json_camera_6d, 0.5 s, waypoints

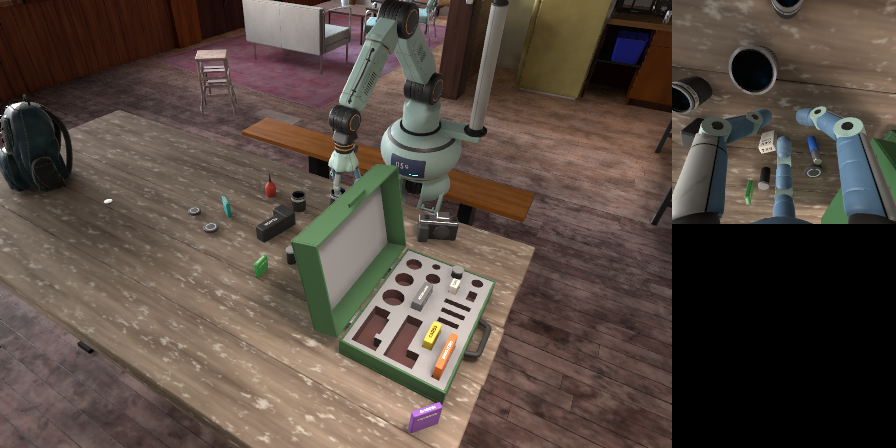R 23 -111 1461, -2 80 60, 58 49 -65, 32, tips 0 -24 146, 21 12 147, -21 12 146. Base. Camera 921, 1 -80 -60
{"arm": {"position": [0.023, -0.111, 1.461], "rotation": [0.814, -0.336, 0.473, 0.580, 0.494, -0.647], "gripper": 0.032, "thumb": [0.000, -0.024, 0.146], "index": [0.021, 0.012, 0.147], "middle": [-0.021, 0.012, 0.146]}, "base": [0.000, 0.000, 0.000]}

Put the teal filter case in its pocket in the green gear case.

{"arm": {"position": [0.023, -0.112, 1.462], "rotation": [0.814, -0.336, 0.474, 0.580, 0.494, -0.648], "gripper": 0.033, "thumb": [0.000, -0.024, 0.146], "index": [0.021, 0.012, 0.146], "middle": [-0.021, 0.012, 0.147]}, "base": [0.020, -0.060, 0.096]}
